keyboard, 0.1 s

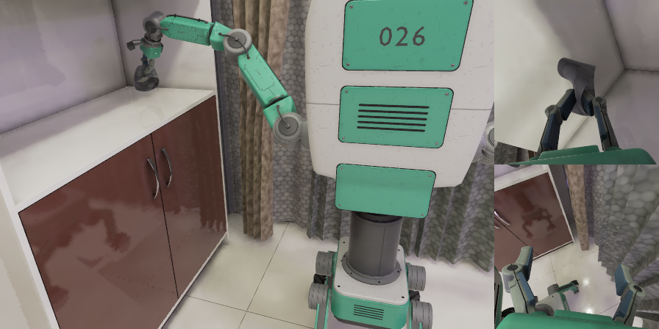R 504 424 1357, -69 50 52, 71 37 60, 116. L -428 280 1560, -39 84 38, -59 -54 60, 3. Base. Camera 1295, -2 42 91, 100 4 0

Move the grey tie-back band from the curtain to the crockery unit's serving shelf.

L> d2 f14 s3 x2
